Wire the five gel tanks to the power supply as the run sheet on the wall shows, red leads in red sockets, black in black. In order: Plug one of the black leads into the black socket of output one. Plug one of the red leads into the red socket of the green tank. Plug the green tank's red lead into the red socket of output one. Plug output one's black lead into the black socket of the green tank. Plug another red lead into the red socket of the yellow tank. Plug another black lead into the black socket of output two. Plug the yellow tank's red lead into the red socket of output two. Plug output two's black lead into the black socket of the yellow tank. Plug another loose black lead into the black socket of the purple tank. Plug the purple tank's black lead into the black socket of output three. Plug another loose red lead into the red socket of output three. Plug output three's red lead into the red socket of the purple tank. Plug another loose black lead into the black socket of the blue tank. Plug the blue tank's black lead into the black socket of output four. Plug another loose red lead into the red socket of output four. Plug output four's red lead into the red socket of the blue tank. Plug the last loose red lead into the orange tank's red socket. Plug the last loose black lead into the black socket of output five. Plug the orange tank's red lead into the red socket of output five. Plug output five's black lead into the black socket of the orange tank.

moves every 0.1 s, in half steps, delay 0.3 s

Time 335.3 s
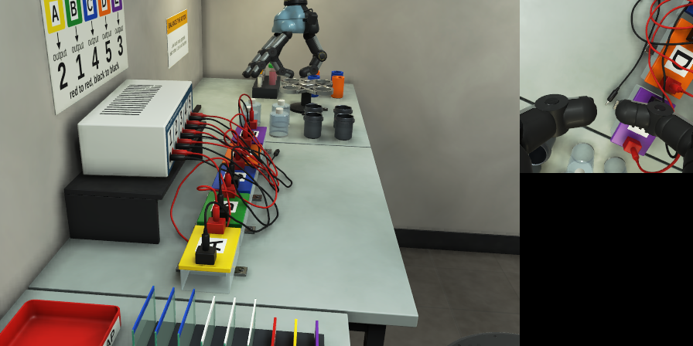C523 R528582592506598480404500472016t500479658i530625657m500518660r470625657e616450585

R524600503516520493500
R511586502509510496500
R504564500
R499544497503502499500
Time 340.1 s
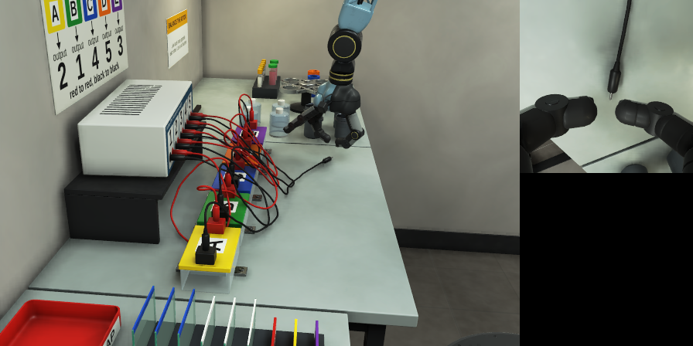C523 R551625588498599514418491556015t500480658i530625657m500518660r470625657e589449554

R488550497
R494536499
R498518499
hold
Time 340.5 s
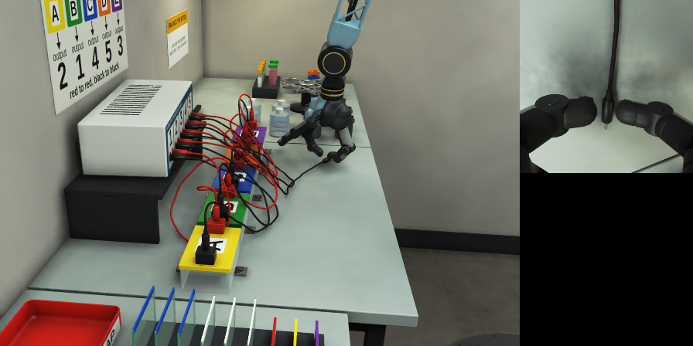C523 R547636587500599513422491562015t500480658i530625657m500518660r470625657e581457553

hold
R500504504t500501501m500498500
R501504505t500504501m500495500
R501504505
Rt500503501m500495500
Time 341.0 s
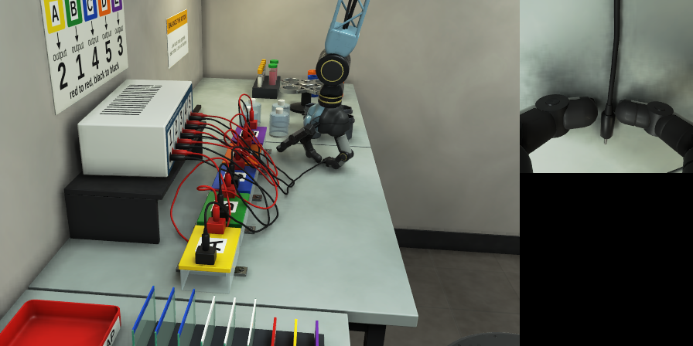C523 R546639587500599513422491562015t500480657i530625657m500518660r470625657e578461554

R499504502t500503501m500495500
Rm500495500
Rt500501500i500499501m500495498r500499501
Rt500507495i500494505m500485490r500496503
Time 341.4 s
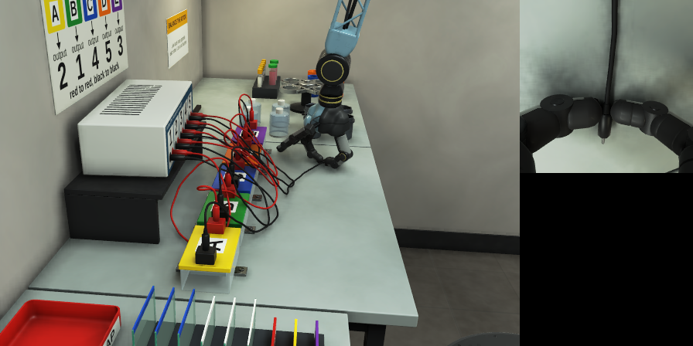C523 R546639587500599513422491562006t500484657i530625657m500514660r470625657e578461554

Rt500514491i500493506m500476482r500493506
Rt500518489i500493506m500472480r500493506
Rt500516491i500506495m500475483r500505495
hold
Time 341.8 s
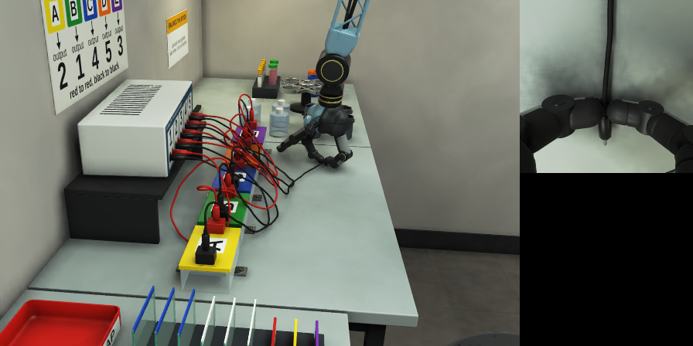C523 R546639587500599513422491562001t500485657i530624658m500509659r470624658e578461554

hold
hold
hold
hold
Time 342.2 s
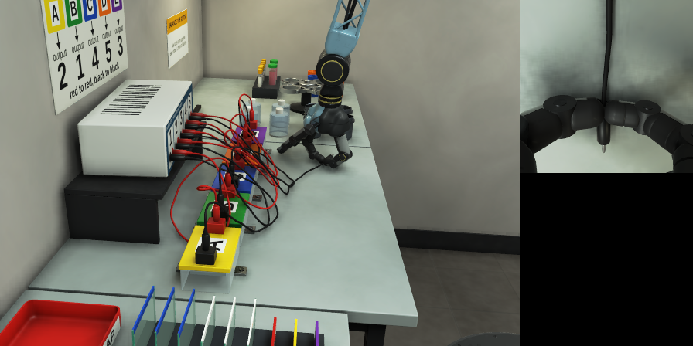C523 R546639587499599513422491562000t500486656i530625657m500508658r470624657e578462554

hold
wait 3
R498478496501500503500
R491452492501504505500
R483416485501510514500
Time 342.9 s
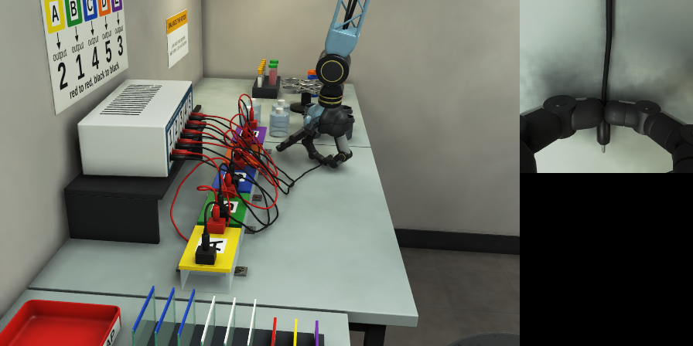C523 R546639587499599513422491562000t500486656i530626656m500508658r470626655e578462554

R476396478501516526500
R463386473501524540500
R452390467499534551500
R443404463494538560500
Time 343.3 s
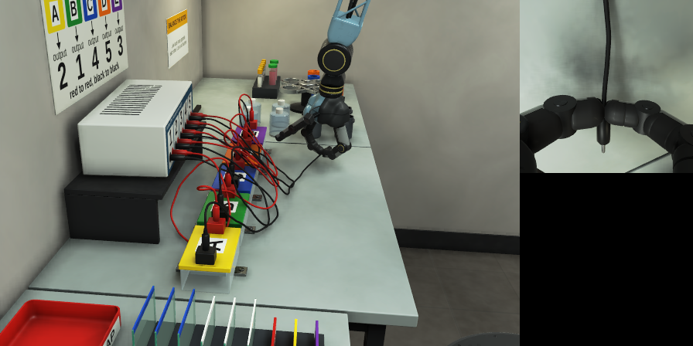C523 R544630586494599514425487565000t500486657i530626656m500508659r470626655e584453551

R434418462489538564500e551462496
R429434466486534562500e528482508
R427448463484530558500e509500520
R427462465483524555500e492516533
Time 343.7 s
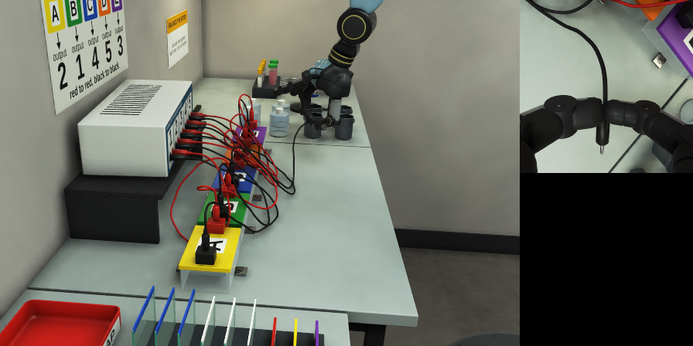C523 R532604578459589519456462581000t500487657i530626655m500508659r470626655e602435543

R431470468484518553500e478530540
R432478466483514555500
R436484466483510555500
R440494468485506556500
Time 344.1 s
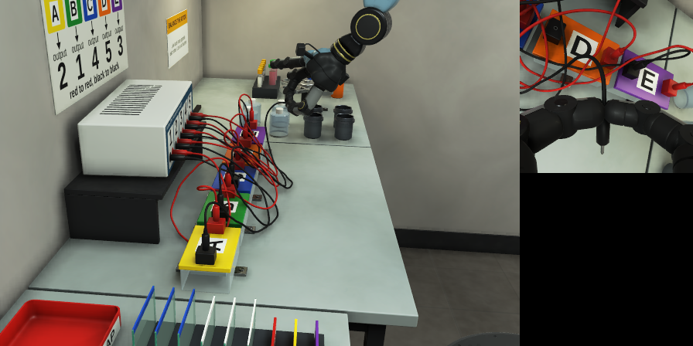C523 R517593571433571522488460591000t500487657i530626655m500508659r470626655e602435546

R444500469484504558500e423596547
R451512473482502552500e421606546
R456520476483500548500e428612550
R460528481485500545500
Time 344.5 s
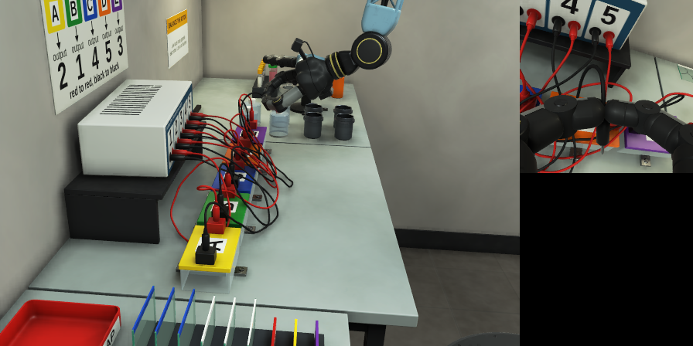C523 R503588565413543523510471595000t500487657i530626655m500508659r470626655e593446556

R468544483486498538500
R474558484485498533500
R482562491487498525500
R490556497493498515500
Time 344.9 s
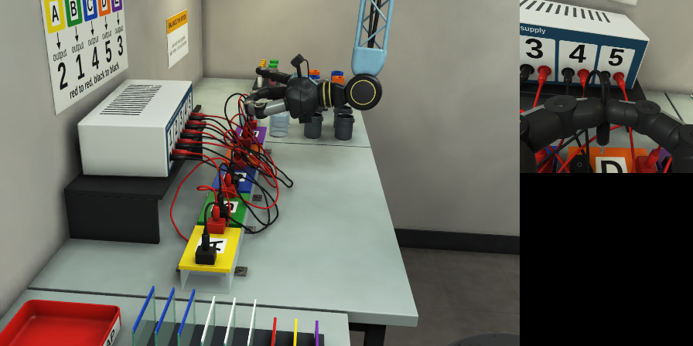C523 R493590559403514521519488597000t500487657i530626655m500508659r470626655e578468564

R498540499498500508500
hold
hold
R500500500
